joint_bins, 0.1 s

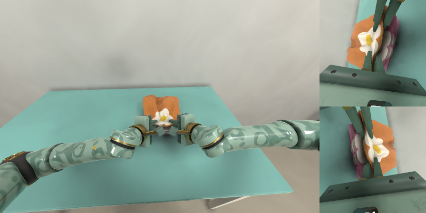R joints 90 46 -98 133 30 -73 26, 536 -79 82, 76 41 -51, 56 0 83, 7. L joints 69 29 -76 126 35 -86 12, 539 0 81, 75 -42 -51, -56 1 -83, 9. Torso joints 182. Base. Head -3 41. Camera 224 -5 461, 75 -4 -66, -6 -100 0

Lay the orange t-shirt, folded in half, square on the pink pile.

128 125 128 129 133 118 131 11 128 125 128 128 130 118 131 19 128 128 128 128 128 128
